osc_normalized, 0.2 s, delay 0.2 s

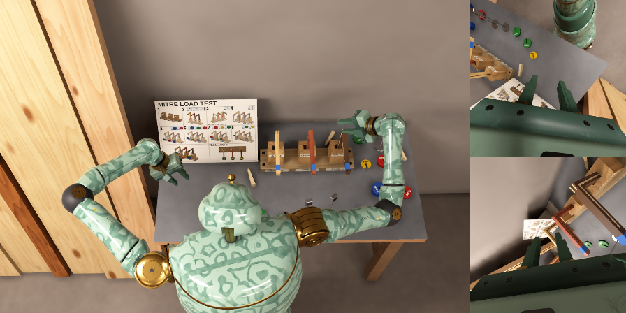R 423 -516 369, 57 52 -64, -58 -30 -76, 29. L 413 108 306, -18 -38 -91, -2 92 -38, 40. Base. Camera -458 58 1961, 48 -9 -87, -26 -96 -5

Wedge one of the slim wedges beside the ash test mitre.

[0.000, 0.000, 0.000, 0.000, 0.000, 0.000, 0.47, 0.173, -0.135, -0.017, 0.003, 0.218, 0.464, 0.27, 0.000, 0.000, 0.000]
